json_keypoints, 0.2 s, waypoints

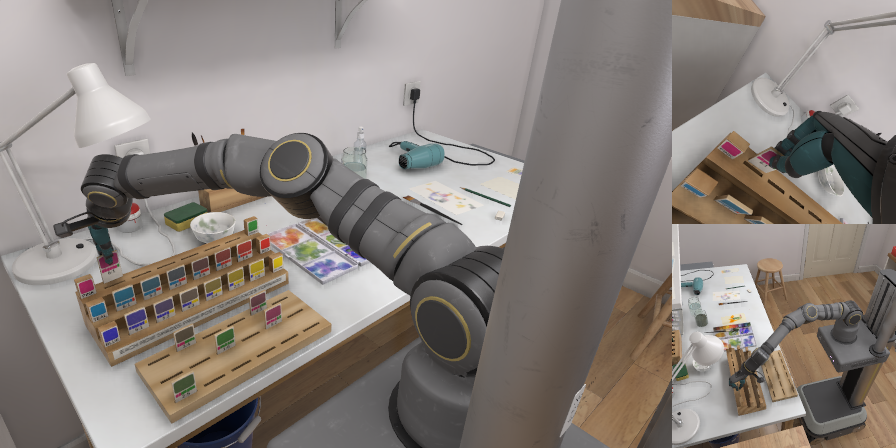R 690 176 142, 1 0 -100, 100 -9 1, 0, tips 12 31 104, 17 42 105, 4 45 105. Base. Camera -129 366 634, 64 -59 -49, -67 -75 2
{"arm": {"points": [688.7, 176.0, 261.7, 680.5, 176.5, 141.5, 700.4, 174.7, 141.8], "thumb": [12.5, 30.8, 104.4], "index": [17.3, 41.9, 105.3], "middle": [3.6, 45.1, 104.8]}, "base": [0.0, 0.0, 0.000]}

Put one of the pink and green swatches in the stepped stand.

{"arm": {"points": [684.1, 175.9, 256.0, 677.8, 176.9, 135.7, 698.0, 173.6, 136.4], "thumb": [15.9, 42.9, 100.3], "index": [16.9, 38.6, 103.2], "middle": [3.7, 42.9, 103.8]}, "base": [0.2, 0.0, -0.001]}
